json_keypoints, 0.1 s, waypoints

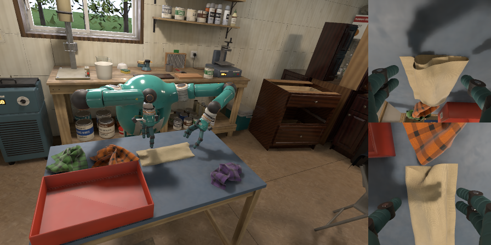R 471 -105 111, 8 0 -100, -100 -1 -8, 86, tips 0 -54 145, 12 50 147, -12 50 146. L 463 149 61, 0 -52 -86, 100 0 0, 99, tips 0 59 146, 12 -56 146, -12 -58 146. Base. Camera 1330 -352 689, -79 40 -46, 40 91 11
{"right": {"points": [462.3, -104.5, 230.6, 524.4, -104.3, 115.0, 418.5, -105.3, 106.9], "thumb": [0.0, -53.6, 145.4], "index": [11.5, 49.8, 146.7], "middle": [-11.5, 49.6, 146.5]}, "left": {"points": [462.6, 211.0, 164.1, 522.5, 149.2, 61.6, 403.8, 148.9, 61.1], "thumb": [0.0, 58.9, 145.7], "index": [11.5, -56.1, 146.3], "middle": [-11.5, -57.5, 146.4]}, "base": [0.0, 0.0, 0.000]}

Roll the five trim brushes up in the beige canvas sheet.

{"right": {"points": [456.5, -101.8, 227.5, 516.2, -102.4, 112.3, 417.6, -103.5, 103.7], "thumb": [0.0, -49.6, 145.4], "index": [11.5, 46.2, 146.6], "middle": [-11.5, 45.8, 146.4]}, "left": {"points": [457.4, 199.4, 172.0, 512.9, 143.1, 66.1, 402.3, 142.8, 66.1], "thumb": [0.0, 56.9, 145.7], "index": [11.5, -51.7, 146.3], "middle": [-11.5, -51.5, 146.4]}, "base": [-0.5, 0.1, 0.000]}
